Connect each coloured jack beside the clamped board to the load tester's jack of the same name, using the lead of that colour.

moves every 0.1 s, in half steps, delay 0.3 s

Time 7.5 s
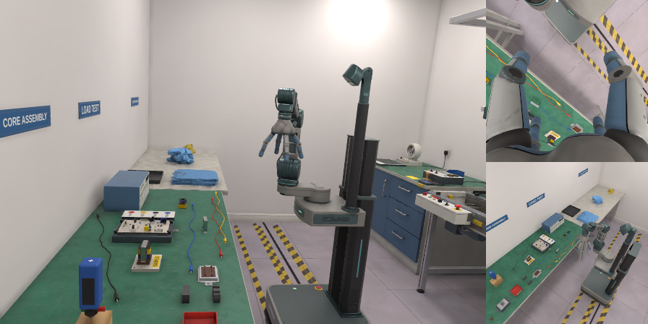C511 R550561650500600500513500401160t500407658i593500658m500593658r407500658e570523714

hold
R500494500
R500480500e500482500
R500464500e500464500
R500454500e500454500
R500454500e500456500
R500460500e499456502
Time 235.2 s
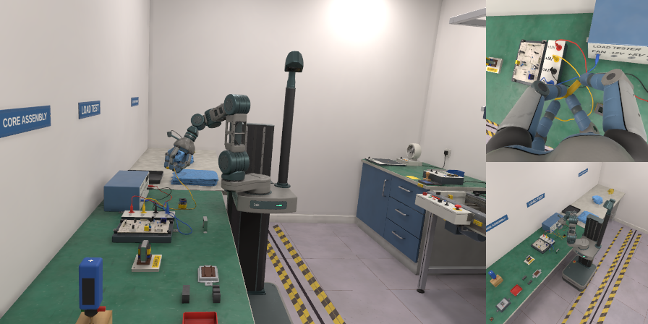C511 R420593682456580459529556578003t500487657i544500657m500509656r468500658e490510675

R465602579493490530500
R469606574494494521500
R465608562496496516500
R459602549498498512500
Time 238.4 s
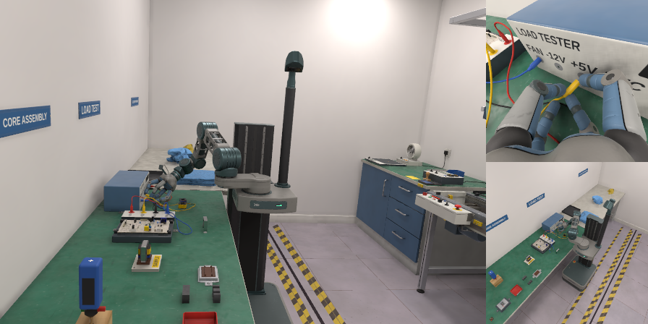C511 R391639712440554441491568572004t500485658i542500657m500508656r468500658e459548733

R499498502500510513500
R499498504498510510500t500503499
R499498504498510510500t500504498
R500498504498512510500t500505497
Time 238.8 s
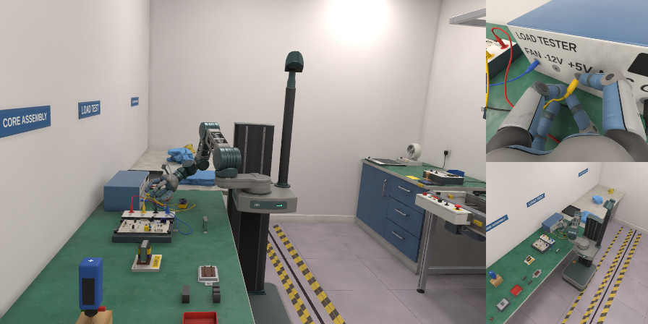C511 R391638713433549445491568573003t500487658i543500658m500509657r468500658e462550734

R500498500498512512500t500506496
R500498500499512515500t500507496
R499498502498510510500t500507496
hold
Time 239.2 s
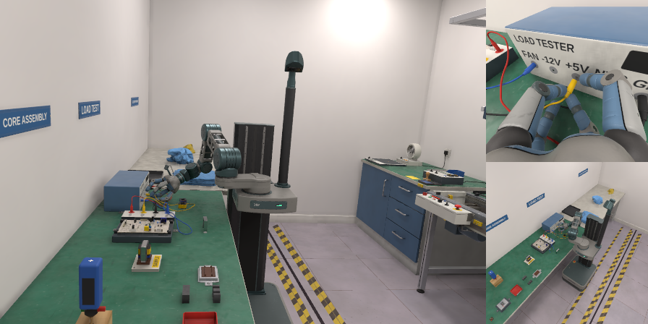C511 R391637714425544450491568572003t500488658i543500658m500510657r468500658e464552735

R500500500499502502500
hold
hold
R499500497t500497501i494500499m500501500r505500500
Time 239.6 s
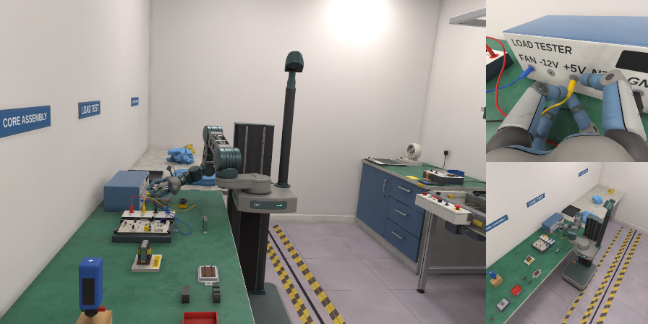C511 R391637714420539453491569572001t500490656i543500658m500510657r468500658e466553735

hold
R500500496i494500499r506500500
Ri495500500r506500500
Rt500499501i496500500r505500500
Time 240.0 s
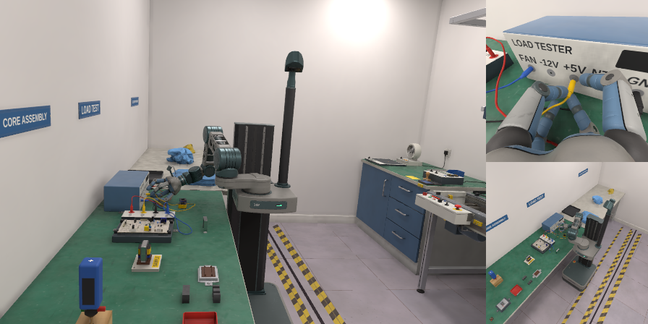C511 R391637714420538454491569572003t500489656i540500658m500511657r470500658e466554735

Ri496500500r506500500
R499500497i495500500r506500500
Rr506500500
Ri496500500r506500500
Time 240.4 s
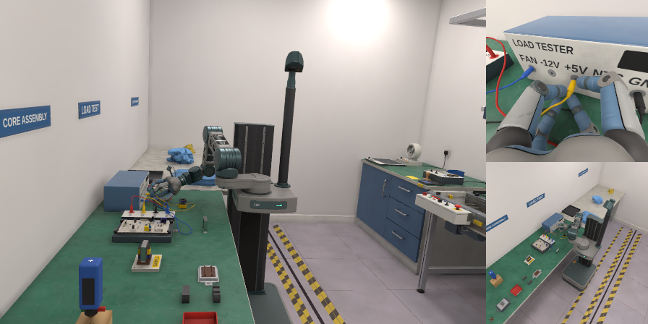C511 R391637714420538454491569572006t500486657i535500657m500511657r476500658e465553735

Ri496500500r506500500
Ri496500500r506500500
Ri496500500r506500499
Ri496500500r506500499
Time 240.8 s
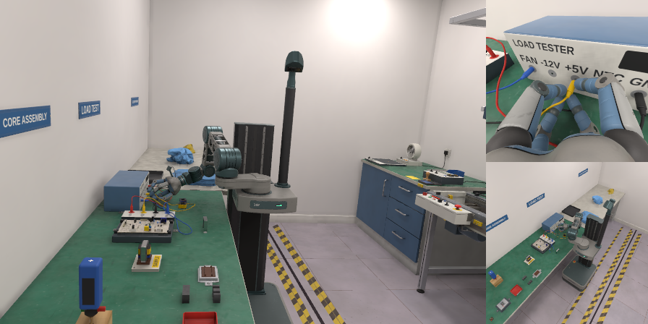C511 R391637713420538454491569572006t500486658i530500657m500511657r483500658e465553735

Ri496500500r506500499
Ri496500500r506500499
Ri495500500r507500499
Ri501500500r507500499
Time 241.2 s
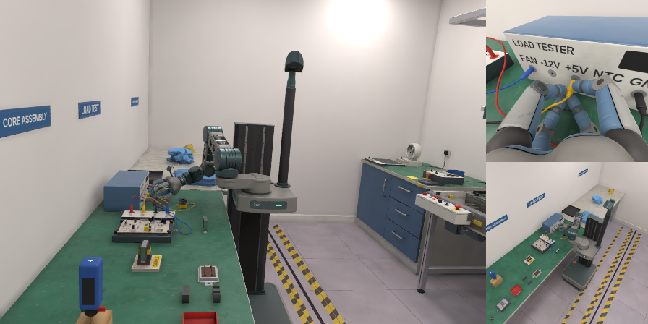C511 R391637713420538454491569572007t500486658i525500657m500512658r489500658e465553735

Rr508500499
Rt500503498i496500498m500496498r506500496
Rt500506497i490500497m500491496r510500494
Rt500509496i487500495m500487493r514500491
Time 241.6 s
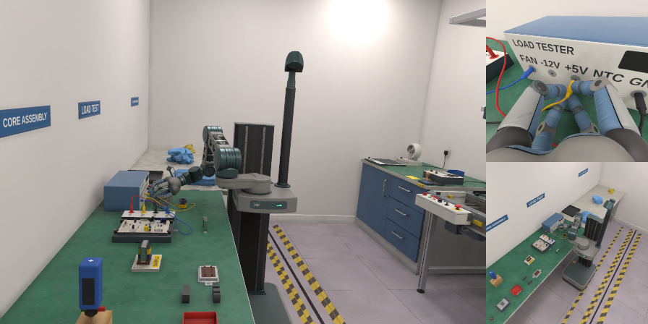C511 R391637713420538454491569572008t500486658i524500658m500513658r491500660e465553735

Ri488500495
Ri489500496r512500493
Rt500506497
hold
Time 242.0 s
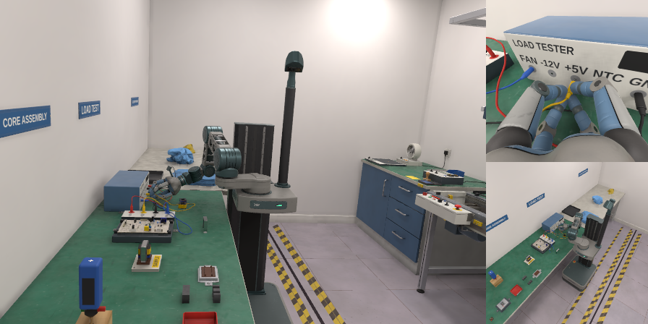C511 R391637713420538454491569572004t500488657i521500657m500512658r493500658e465553735

Ri489500495
hold
hold
Rt500508496i486500494m500485492r516500491
R497500501499500502500t500515491i476500487m500475484r526500482
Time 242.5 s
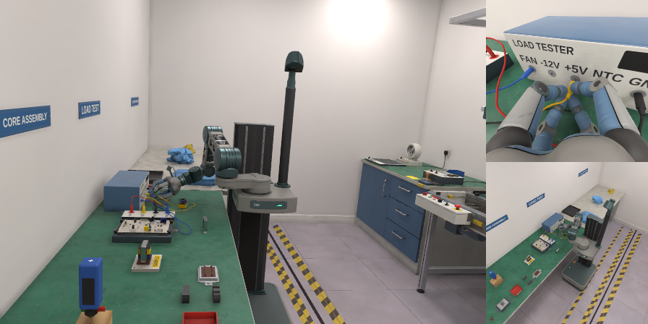C511 R391637713420538454491569572005t500488657i521500657m500512658r493500658e465554735

Rt500521486i467500479m500466475r534500473
Rt500523485i465500477m500465474r535500471
R495500496t500525483i461500472m500462469r539500466
R493502495t500527480i458500468m500459464r542500461
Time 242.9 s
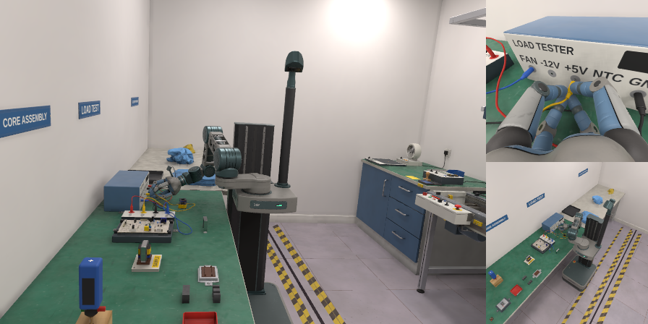C511 R391637714420537454491569572002t500489656i520500657m500511657r494500658e465554735

R489502496t500529479i457500466m500457461r543500458
R487502495
R485502494
R484500492
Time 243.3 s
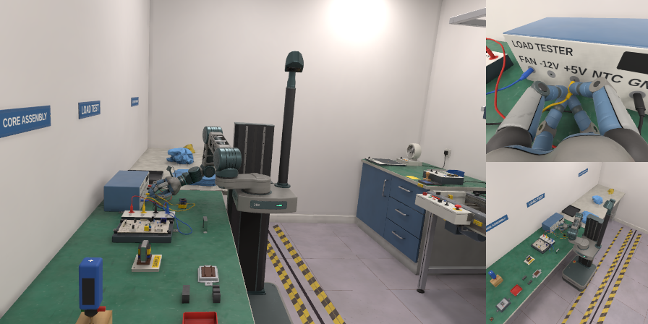C511 R390637713419537454490569572002t500489656i519500656m500511657r494500658e465554735

R478502490t500528479m500458462
R476502491
R479502492
R479502492
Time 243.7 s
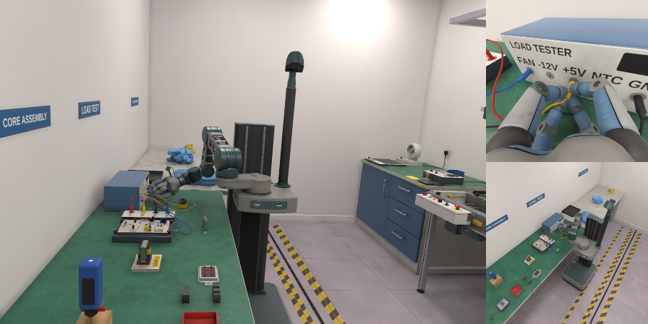C511 R389637713419537454491569572001t500490656i519500656m500510657r495500657e463555735

hold
R477502492
hold
hold
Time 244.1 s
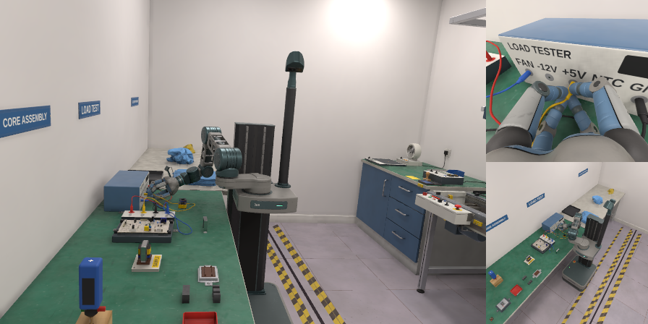C511 R388637713419537454491569572001t500490655i519500656m500511657r494500657e463555734

R485502494
R492500499
R496500500
R499498502
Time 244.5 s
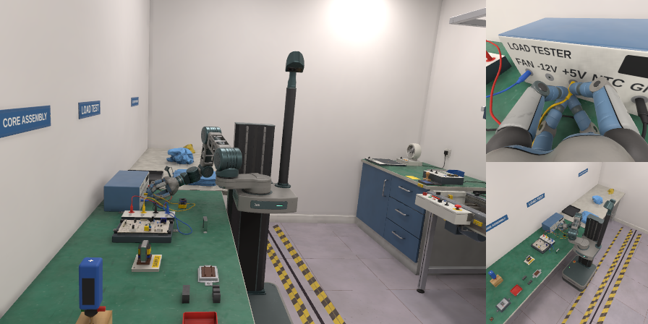C511 R388637713419537454491569572000t500490655i519500656m500510657r494500657e463555734

R500500500
R502500501
Rt500525482i461500471m500460466r541500463
Rt500521487i467500478m500466474r535500471
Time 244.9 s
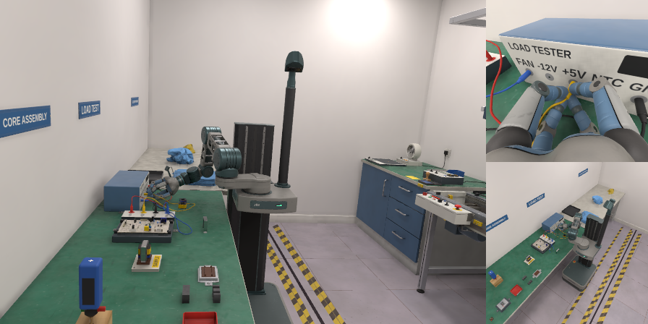C511 R388637713419537454490569572001t500490655i519500656m500510657r494500658e464554735

Rt500519488i468500479m500467475r533500473
Rm500468476
hold
Rt500516489i471500482m500472479r529500477
Rt500503496i486500492m500489491r510500490
Rt500486501i503500499m500510498r486500498
Rt500481503i510500501m500518501r477500500
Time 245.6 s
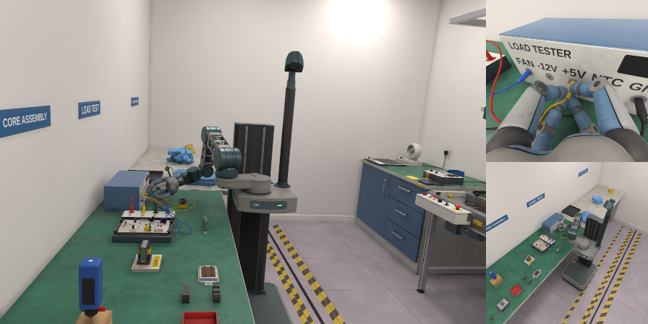C511 R388637713420537454490569572002t500490655i519500656m500511657r494500657e464554735

Rt500480504i511500502r476500502
Rt500491502i508500502m500511502
Rt500498500r494500500
Ri501500500r501500500
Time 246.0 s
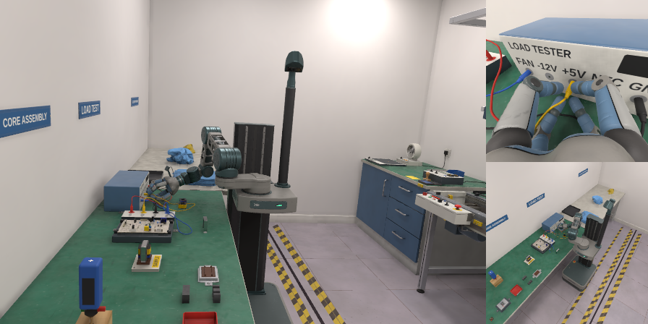C511 R388637713420537454490569572034t500472657i527500657m500525657r475500657e464554735

Rr502500500
hold
R506498502i499500500
R513496505
R524494509
R536492511
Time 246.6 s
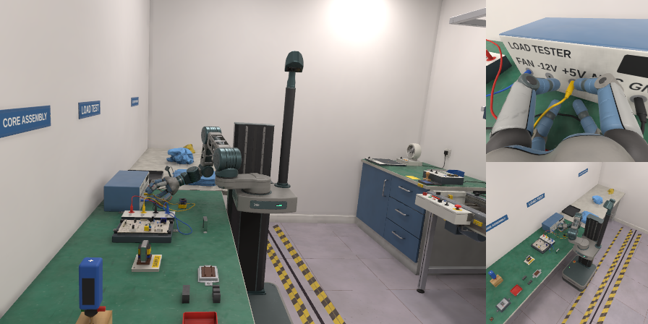C511 R388637713420537454490569572040t500470657i530500657m500529658r470500657e464554735

R549490516
R557488519e549488505
R559480520
R555468518
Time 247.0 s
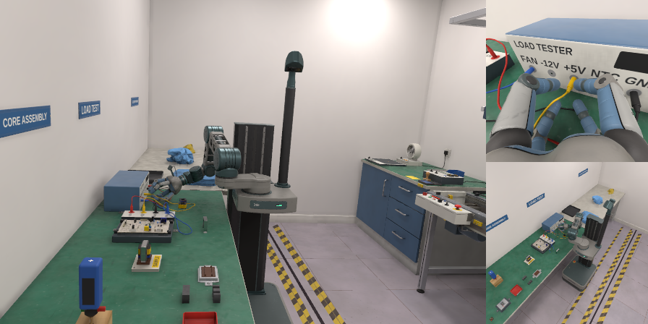C511 R394635715420537454490569572040t500470657i529500657m500529658r470500657e470552737

R545450517
R532428512
R521412506
R512406502
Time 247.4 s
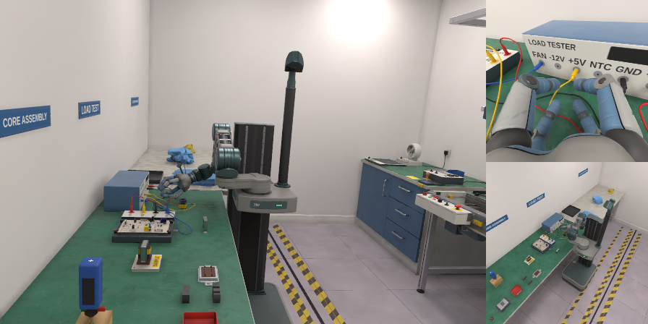C511 R406630719419537454491569572040t500470657i529500657m500529658r470500657e480546736

R506414502
R502430501
R500454500
R500478500
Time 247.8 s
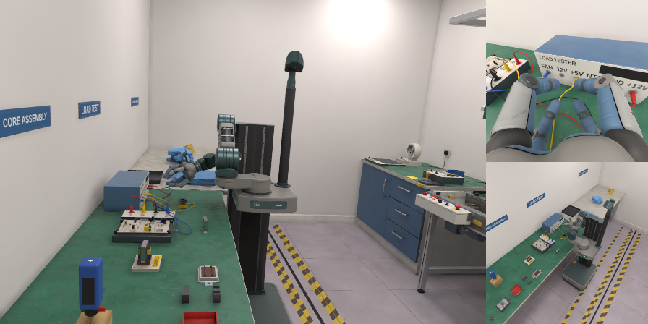C511 R410612720420538454491568572040t500470657i529500657m500529658r470500657e483532728

hold
hold
hold
hold
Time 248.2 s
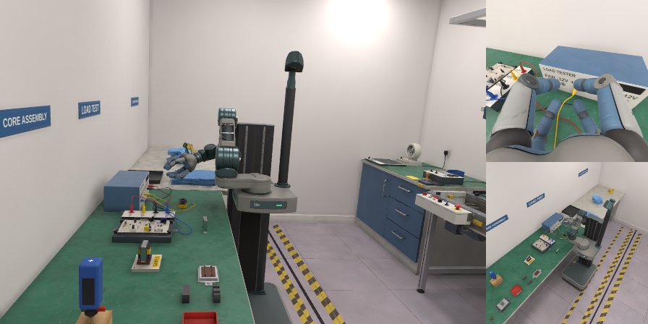C511 R410604720420538454491569572040t500470657i529500657m500529658r470500657e484528724

hold
hold
hold
hold
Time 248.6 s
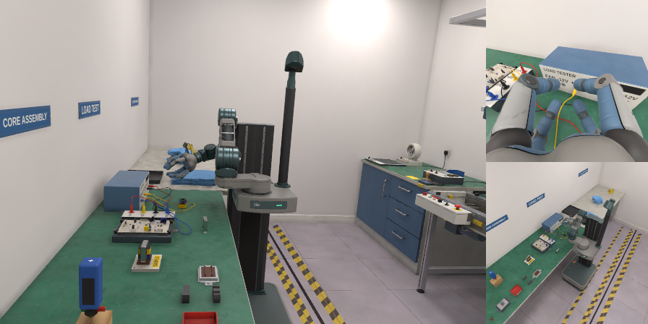C511 R410604720420537454490569572040t500470657i529500657m500529658r470500657e484528725

hold
hold
hold
hold
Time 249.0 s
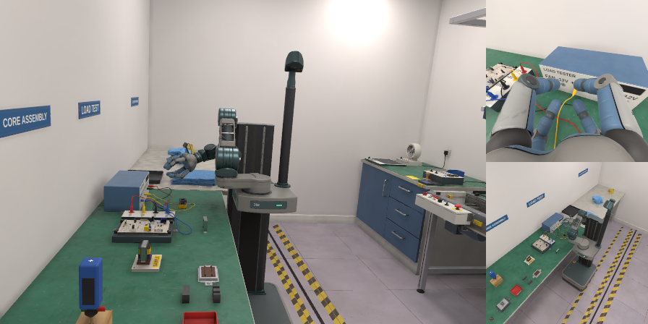C511 R410604720420537454490569572040t500470657i529500657m500529658r470500657e484528725

hold
hold
hold
hold
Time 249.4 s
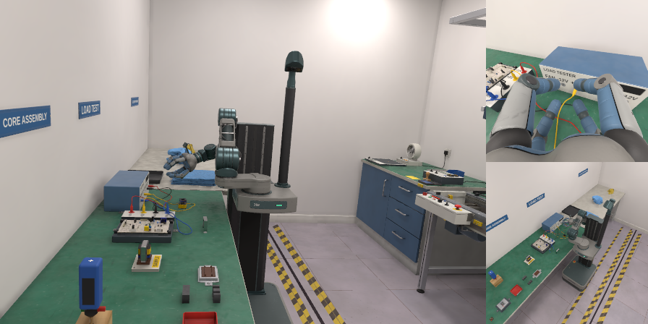C511 R410604720420537454490569572040t500470657i529500657m500529658r470500657e484528725

done
